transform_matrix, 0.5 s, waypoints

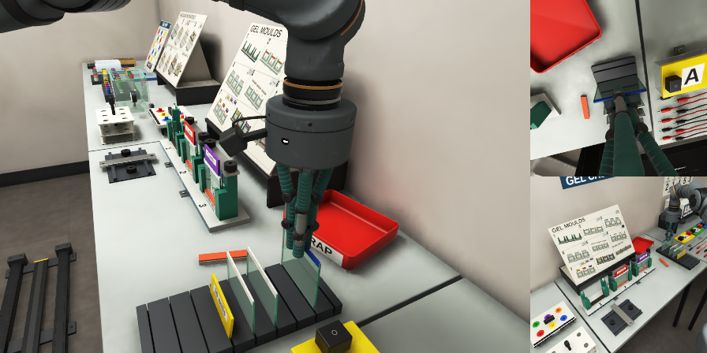R 619 -355 102, 0 0 -100, 47 -88 0, 6. Base. Camera 410 -656 399, 40 79 -47, 90 -44 2
matrix: 0.883 0.470 0.003 0.619 0.470 -0.883 0.000 -0.355 0.003 0.001 -1.000 0.102; gripper: 0.006
base: 0.000 0.000 0.000

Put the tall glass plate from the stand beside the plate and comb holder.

matrix: 0.883 0.469 0.010 0.620 0.469 -0.883 -0.009 -0.355 0.004 0.012 -1.000 0.094; gripper: 0.000
